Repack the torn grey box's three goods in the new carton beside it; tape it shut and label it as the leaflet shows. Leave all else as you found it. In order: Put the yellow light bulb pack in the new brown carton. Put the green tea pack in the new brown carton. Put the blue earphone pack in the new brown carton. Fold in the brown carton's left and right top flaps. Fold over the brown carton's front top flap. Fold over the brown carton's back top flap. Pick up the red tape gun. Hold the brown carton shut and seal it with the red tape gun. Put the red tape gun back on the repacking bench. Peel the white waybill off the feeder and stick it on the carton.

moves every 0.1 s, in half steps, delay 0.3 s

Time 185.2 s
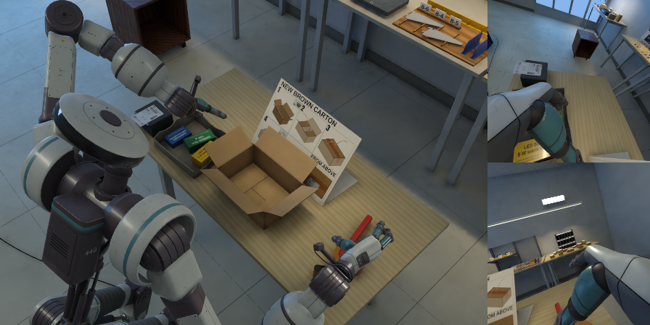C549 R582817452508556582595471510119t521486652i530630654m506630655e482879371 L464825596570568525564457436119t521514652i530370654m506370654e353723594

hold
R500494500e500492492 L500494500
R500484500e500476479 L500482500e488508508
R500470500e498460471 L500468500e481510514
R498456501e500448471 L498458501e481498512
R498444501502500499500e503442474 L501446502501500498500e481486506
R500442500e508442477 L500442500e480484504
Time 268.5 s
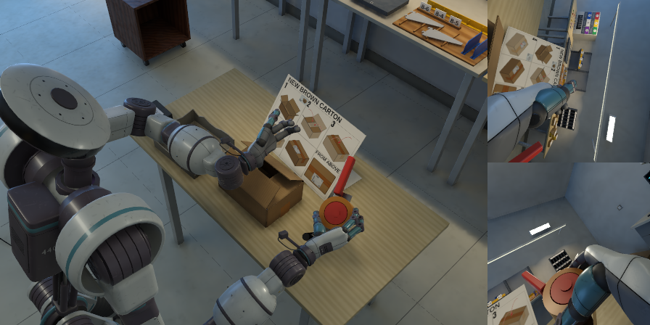C549 R569822475533520592590464476106t521487652i529612655m505614655e439858370 L537774523586449503474453416000t583382598i533400630m507395637e402802568

R470456534523492472500
R472456533525492472500
R473454535525492472500
R475456534523492472500
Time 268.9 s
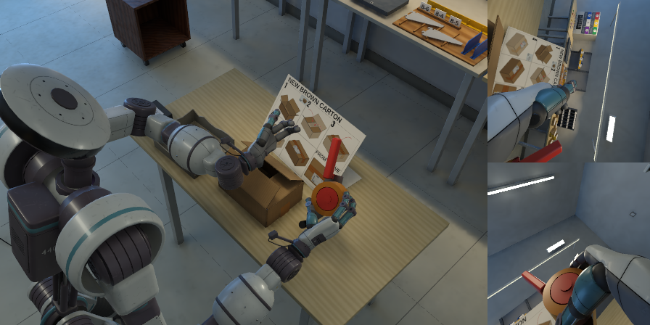C549 R562812482530497596582450473110t520483651i529613655m506614655e440858370 L537774523586449503474453416000t583382598i533400630m507395637e402802568

R476460532522492475500
R480468525517494480500
R486478517511496486500
R492488509506498492500
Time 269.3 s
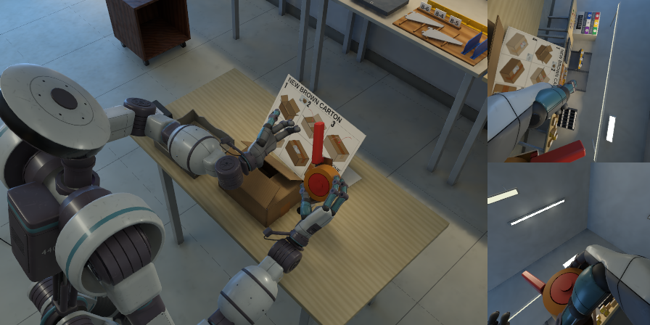C549 R556801489522475594572439467110t520483651i529613655m506614655e446857372 L537775523586449503474453416000t583382598i533400630m507395637e402802568

hold
hold
hold
hold
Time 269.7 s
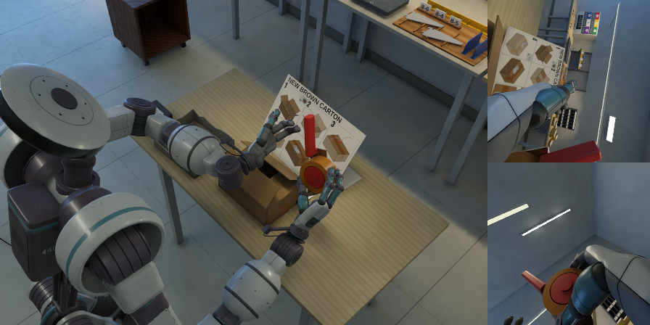C549 R553797492517467593568435464109t520483651i529613655m506614655e451857375 L537775523586449503474453416000t583382598i533400630m507395637e402802568

L516494489
L536488479
L548484472e552490477
L553482468502500501500e557486475
L555478465e558488471
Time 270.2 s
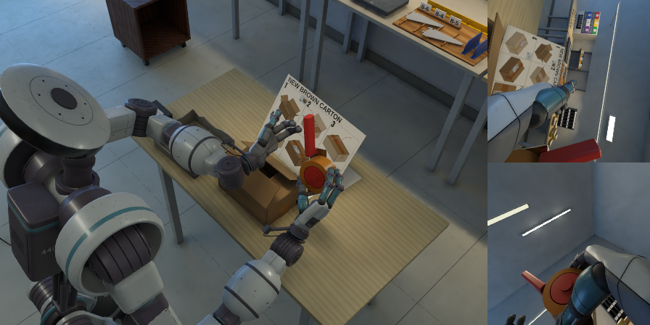C549 R553797492517467593568435465109t520483651i529613655m506614655e451857375 L539774522586449502474453416000t583382598i533400630m507395637e403803567

L553482466e556492469
L549480469501500502500e550488471
L544484473e544490473
Rt502537507m501483498 L535486475e535492477
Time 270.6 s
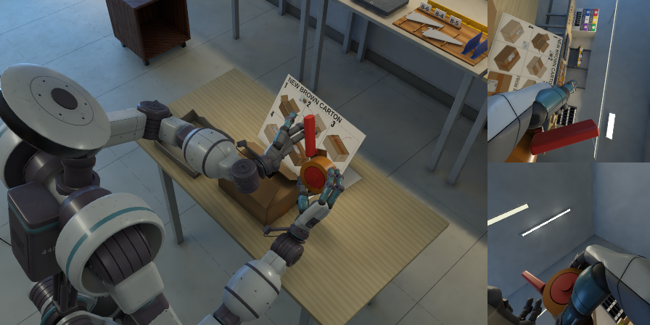C549 R554797492517467593568436465109t520483651i529613655m506614655e451857375 L551770515586449502474454415000t583382598i533400630m507395637e415801562

L527490480e528494481
L522486483e525492485
L519488486
L510494491
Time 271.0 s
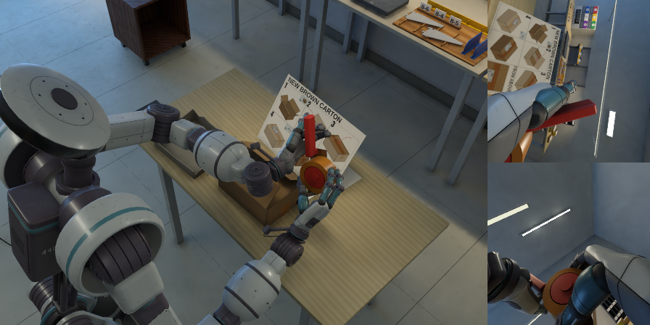C549 R554797492517467593568436465108t521485651i529613655m506614655e451857375 L560767509586449502474454415000t583382598i533400630m507395637e425799556

hold
L501498498
Rt498533505m501482498
Li499506498m500507497
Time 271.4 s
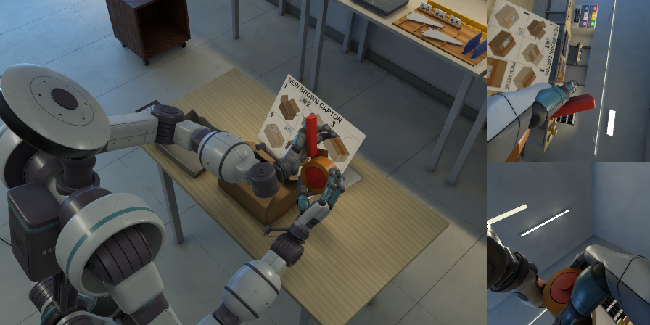C549 R554797492517466592568436464107t523487652i529614655m505614655e450857376 L563765507587450501475454415000t583382598i533400630m507395637e429798553

Li499516492m500518491
Li499516491m500518491
Rt498531505i501472499m501481498 Li500514490m500516489
Li500512489m500496503
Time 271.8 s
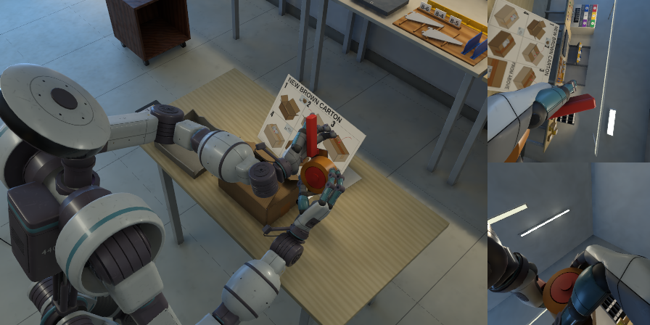C549 R554797492518466592568436464105t522489652i529613655m505614655e450857376 L563765507587450501474454415000t583382598i533403628m507399636e429797553

Li500511488
Li500509488
Rt497532505 Li500507488
Li500506491m500503498
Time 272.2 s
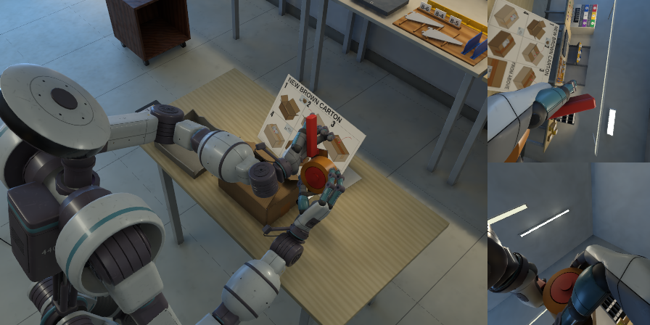C549 R554797492518466592568437464106t522487652i529613655m505614655e450857376 L563765507587450501474454415000t583382598i532423614m507412629e429797553

Li500501499m500505497
Li500501498m500506496
Li500502497m500506496
Lm500507495
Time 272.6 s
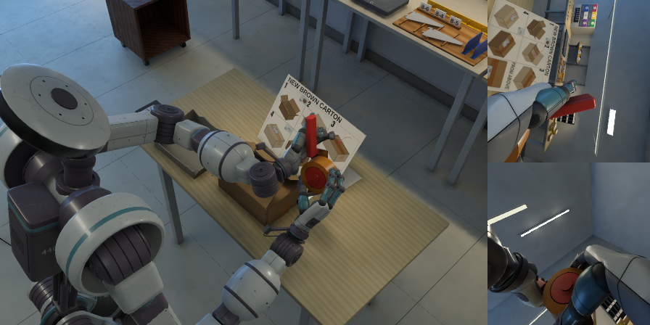C549 R554797492518466592568436464106t521488652i529613655m505614655e450857376 L563765507587450501474454415000t583382598i532431604m507408632e429797553

Li500502496m500507495
Li500502496m500507495
Li500502496m500504496
Lm500504496
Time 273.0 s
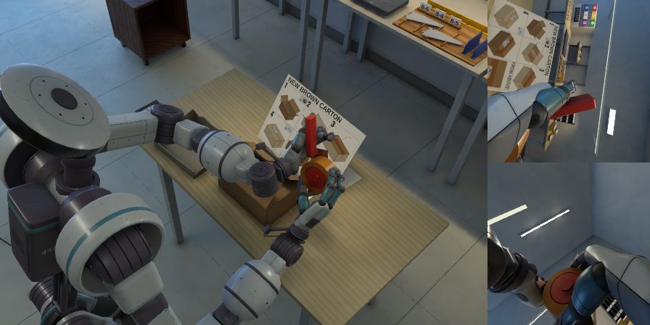C549 R554797492517466592568436464106t521488652i529613655m505614655e450857376 L563765507587450501474454415000t584382598i532432604m507418625e429797553

Li500502496m500504496
Lm500504496
Li500502496m500504496
Li500502496m500503496
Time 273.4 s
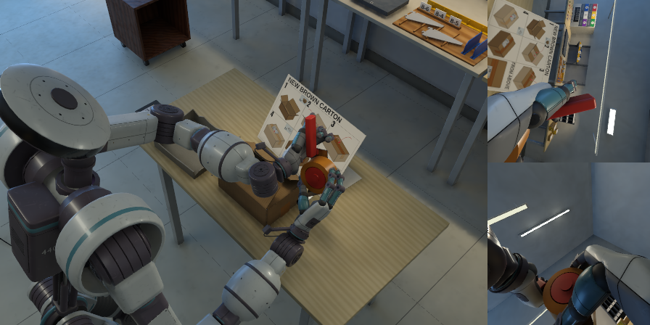C549 R554797492517466592568436464106t521488652i529613655m505614655e450857376 L563765507587450501474454415000t584382598i532433603m507422620e429797553

Lm500503496
L501498498498498499500i500502496m500503496
Lm500503496
Rt497530505m502481498 Li500502496m500503496
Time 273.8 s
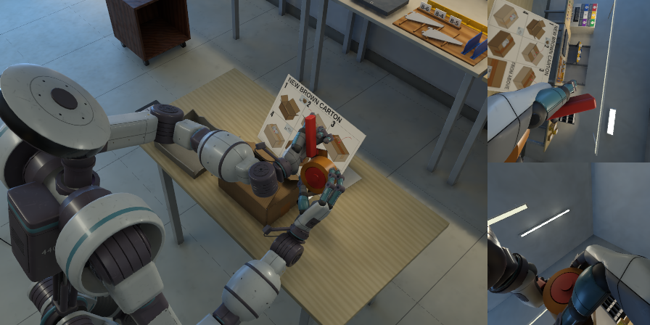C549 R554797492517466592568436464106t521488652i529613655m505614655e450857376 L563765507587450500474454415000t584382598i532434603m507427615e429797554

Lm500503496
Li500502496m500503496
Li500502496m500502496
Lm500502496
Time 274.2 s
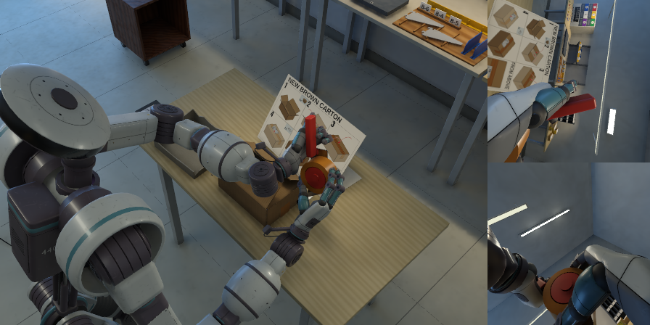C549 R554797492517466592568436464106t521487652i529613655m505614655e450857376 L563765507587450500474454415000t584382598i532436602m507430610e429797554

Li500502496m500502496
Li500502496m500502496
Lm500502496
Li500502496m500502496
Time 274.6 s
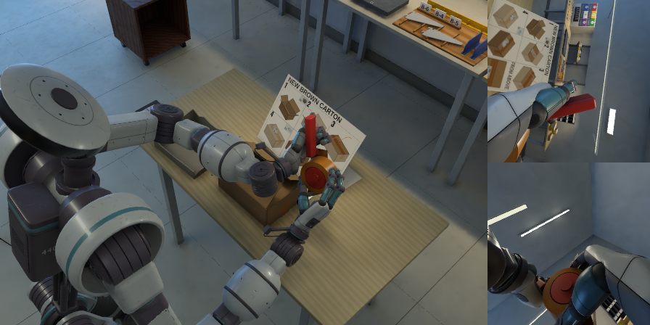C549 R554797492517466592568436464106t520487652i529613655m506614655e450857376 L563765507587450500474454415000t584382598i532437601m507433605e429797554

Lm500502496
Rt499531505m501482498 Li500502496m500501496
Li500502496m500501496
Lm500501496
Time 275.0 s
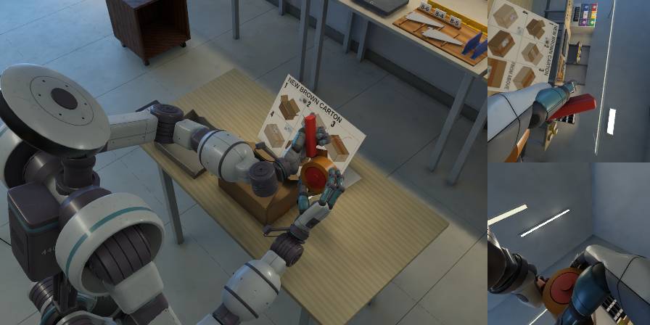C549 R554797492517466592568436464106t520487652i529613655m506614655e450857376 L563765507587450500474454415000t584382598i532438600m507435600e429797554

R500498500500500500500 Li500501495m500501496
Li500501495m500501496
Lm500501496
Rt500529505i500472498 Li500501495m500501496
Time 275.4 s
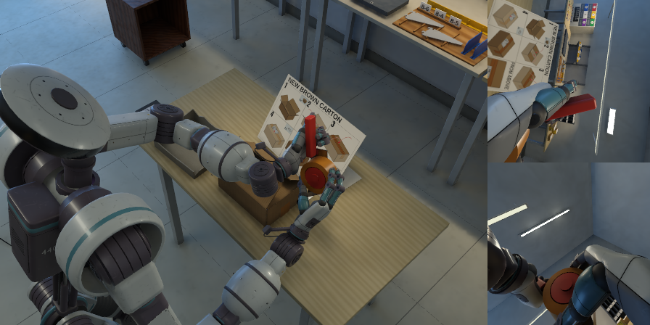C549 R554797492518466592568437464105t520488652i530613655m506614655e450857376 L563765507587450500474454415000t584382598i532440599m507437595e429797554

R500498500500500500500 Lm500501496
Li500501495m500500496
Lm500500496
Rt501530506m500482498 Li500501495
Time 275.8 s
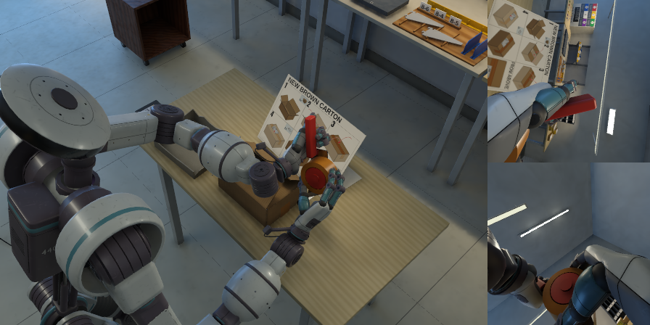C549 R554797491517466592569437464105t520488652i530613655m506614655e450857376 L563765507587450500474454415000t584382598i531440599m507438591e429797553

R500498500500500500500 Lm500500496
hold
Rt503534507i499474499m500484498 Li500501495m500500496
L498500501
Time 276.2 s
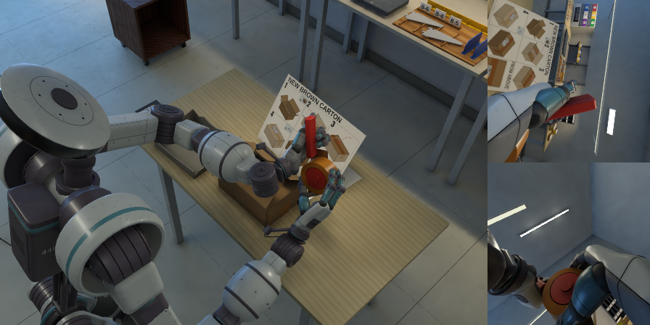C549 R554797491517466592569437464108t519484651i530612655m506613655e450857375 L563765507587450501474454415000t584382598i531441599m507438589e429797553

Lm500500496
Rt501517504i500485500m500491499 Li500501495
R500500500t499500500i500499500m500499500 Lm500500496
Rt499498499i500501500m500501500
Rt500498499 Li501501495m500500496
Rt500499500i500501500m500501500
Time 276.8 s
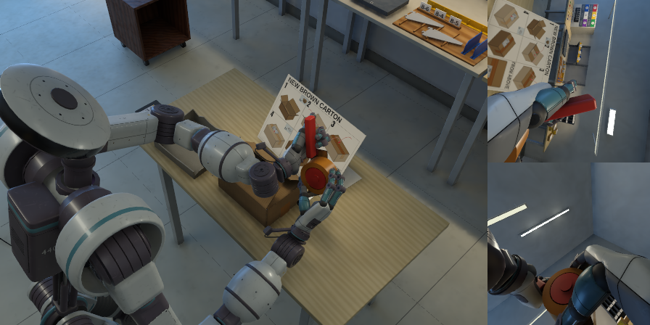C549 R554797491517466593569437464107t520486651i529612655m506613655e451857375 L563765507587450501474454415000t584382598i531441598m507439588e429797553

Ri500501500m500502500
Rt501494497i500505500m500505500 Li500501495m500500496
Rt502494496i500513500m500512500
Rt502492494i500514499m500517498
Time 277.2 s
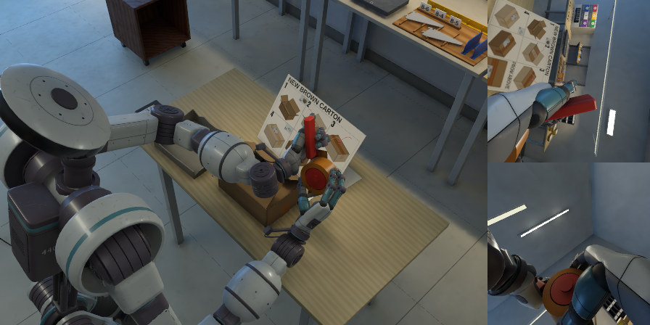C549 R554797491517466592569437464112t519482650i529614655m506615655e451857375 L563765507586450501474454415000t584382598i532442598m507439588e429798553

Rt501497498i500513497 Li500501495
Rt502501500 Lm500500496
Rt503504502
Rt503504502
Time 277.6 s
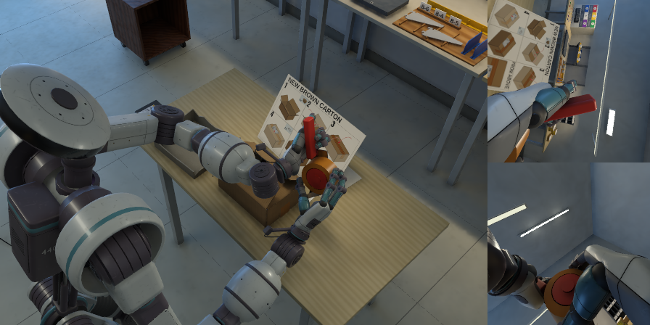C549 R554797491517466592569437464119t521475646i530627654m506626655e450857375 L563765507586449501474454415000t584382598i532443597m507439588e429798553

Rt502503502 Li500501495
Rt501503502
Rt498503502
Rt497503502
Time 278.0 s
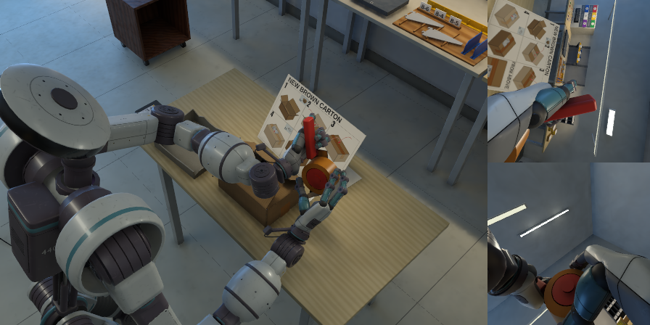C549 R554797491517466592569437464119t523478647i529629654m506633653e450857375 L563765507586449501474454415000t584382598i531443597m507440587e429798553

Rt498503501
Rt499502501
hold
R493496496499500498500
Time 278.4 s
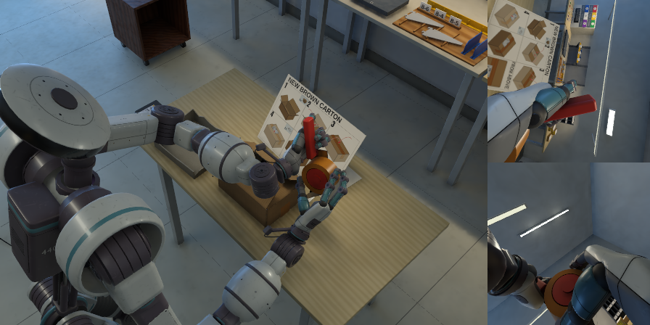C549 R554797491517466592569437464119t522481649i529630654m506633653e450857375 L563765507586449501474454415000t584382598i531444596m507440587e429798553

R481494491497500497500
R470490482
R466488470
R465484464
R464484462
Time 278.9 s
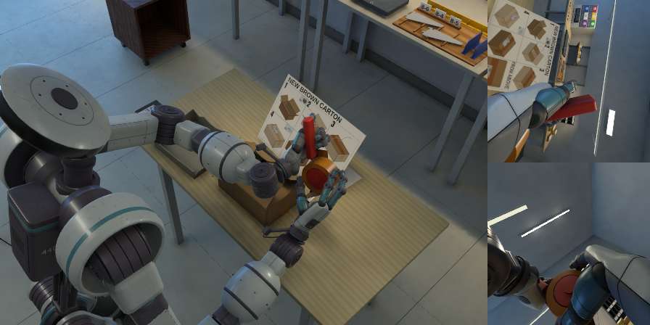C549 R553796490517466593568436464119t521483650i529630654m506633653e450857374 L563765507586449501474454415000t584382598i531444596m507440587e429798553

R469486465
R475490472
R482494482
hold
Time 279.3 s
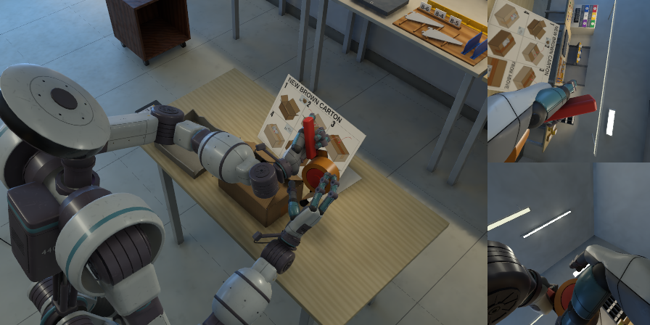C549 R545793483517467593568436465119t521483650i529630654m506633653e443857367 L563765507586449501474454415000t584382598i531444596m507440587e429798553

hold
hold
R500498500t504502501i501507497
Rt537525503i502518492m500508499
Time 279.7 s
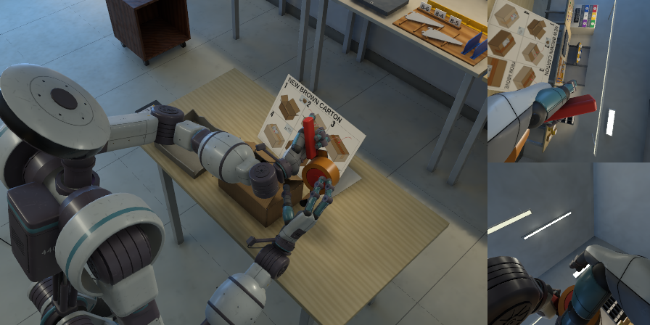C549 R541792479517467593568436465119t521483650i529630653m506633653e439856363 L563765507586449501474454415000t584382598i531444596m507440587e429798553

Rt569563490i504529484m500526494
Rt570597466i506536476m501541484
Rt528611445i506530476m501543478
Rt505603442i504519482m501525485
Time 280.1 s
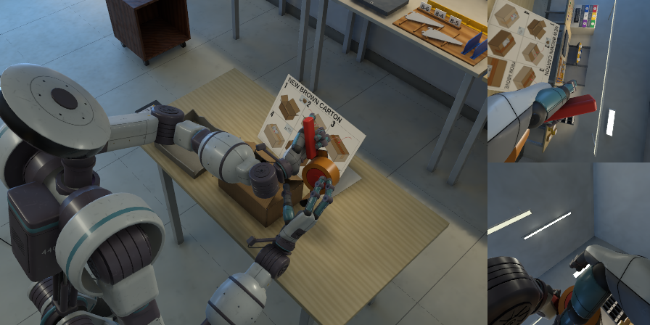C549 R542792479517467593568436465119t531488652i530634652m506635653e439856363 L563765507586449501474454415000t584382598i531444596m507440587e429798553

Rt477559463m500512490
Rt483519488i501505495m500506493 L500498500
Rt488507498
R497504503496500501500 L503488503
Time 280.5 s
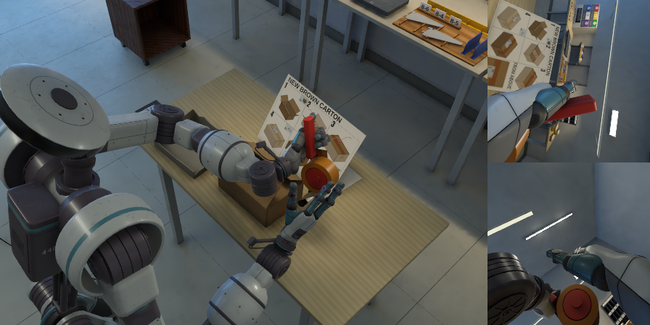C549 R542792479517467593567435465052t596605604i537671627m506684633e440856363 L563765507587451502475452416000t584382598i531444596m507440587e429797553

R488510510490502501500i500504495 L508466512499500498500
R479514521481504499500t498501500 L513440523501502498500e508466514
R471520529475506499500t500501499i500504496 L520418534501502498500e511452522
R468526534468506499500 L524404541501502496500e512446521
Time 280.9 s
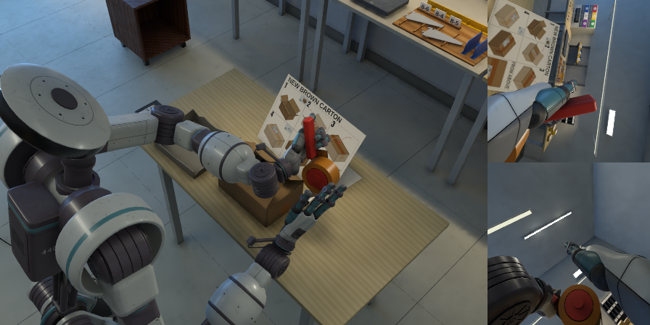C549 R541793480517469594568435466035t574627593i537674624m506689626e439856362 L564764507586449501474454415000t584382598i531444596m507440587e430797553

R466530535466506499500t501500499i501503496 L524402541e514446519
R466526535466506499500t500500499i500501499 L523402543501502498500e511444522
R465528537465506500500t499501500 L516402547503502495500e503446524
R464528540465506500500i500499501 L502410558503502495500e489452532
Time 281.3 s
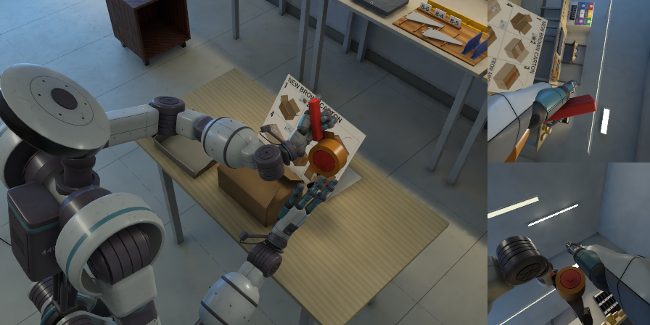C549 R536797485520485597566430475036t573627592i537677620m506690626e435856361 L567749514584446500472456415000t584382598i531444596m507440587e431789556

R464526540466506499500 L483420570503502495500e470458542
R466528539466508499500 L461440580503502495500e450472552
R464526540465508500500 L440456582502502493500e431484557
R464528540465506500500 L430478581502502493500e419496557
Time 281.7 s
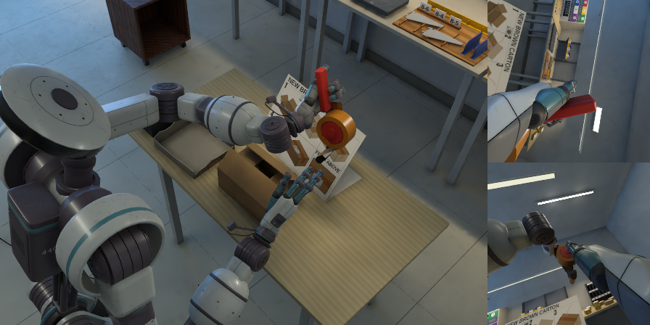C549 R529805494525510596565425491036t573628592i537678619m506690626e430857362 L571728523582443497469459414000t584382598i531444596m507440587e432777562

R464526540466506499500 L425488578503502495500e409500553
R466528539466506499500 L422498575501502496500e404504551
R466528541465506500500e489508543 L420498575501502496500e403504545
R464528542465506500500e508506535 L420500575503502495500e402504541
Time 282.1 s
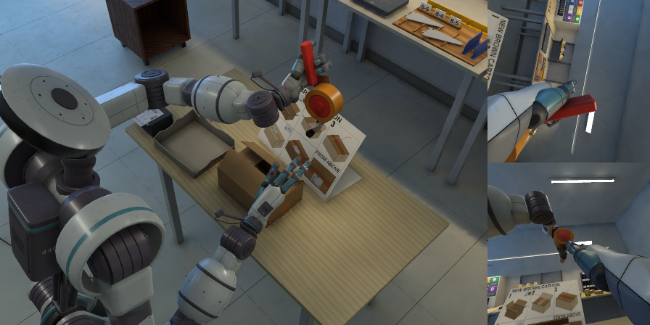C549 R521812502530534589565424507035t573628592i537677620m506690626e425858368 L559718541579439495466463414000t584382598i531444596m507440587e418774573

R465526544466506499500e529504527 L422496575502502493500m500500496e400500535
R466530541467506501500e546504522 L422500575503500495500e399500531
R466530541465506500500e559502525 L422498575503500495500e397498526
R465530544465506500500e569500530 L419500573502502493500e396498522
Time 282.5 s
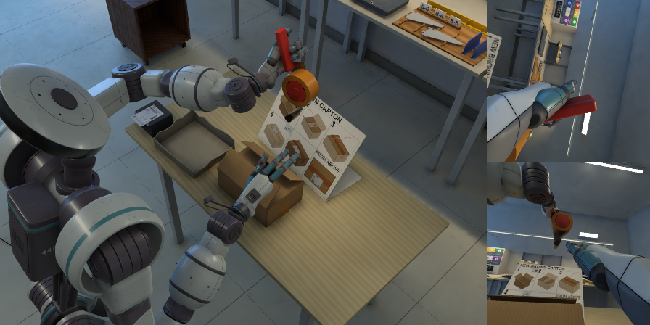C549 R514819510534555576565428523035t573628592i537677620m506690626e423860376 L542718557577437492463466413000t584382598i531444596m507440587e396775583

R465528544466506499500e578496538 L416500568502502493500i501501495e394498516
R465530544465506500500e582494545 L411510553504502493500e392504508
R467530543465506500500e583490555 L404516528506504492500
R469530542467506501500e577488563 L402524506504504491500i500501495
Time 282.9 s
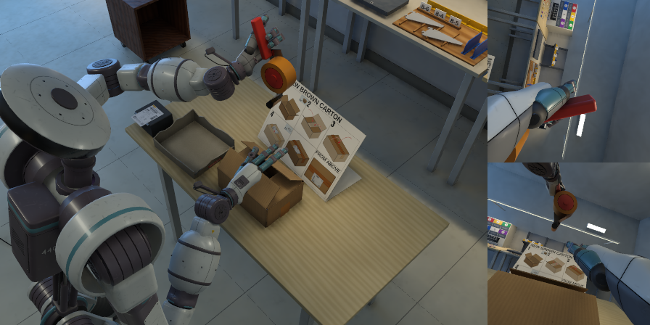C549 R507827519538572558566435537035t573628592i537677620m506690626e434860382 L524718573574434490461469413000t584382598i531444596m507440587e374775589

R468530541469506501500e564486569 L406530484504502491500
R471524536471506502500e550486565 L420526475504502491500
R479518527478504502500e536488552 L441520477504502493500
R488512516485502500500e522492533 L466512485503502495500
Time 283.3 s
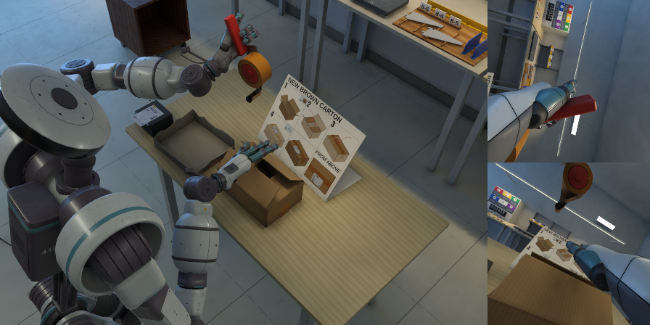C549 R499834527541584536568446549035t573628592i537677620m506690626e450859393 L504722580570430487458474413000t584382598i532444596m507440587e351776590

R495506506 L487504491
hold
hold
L502498499
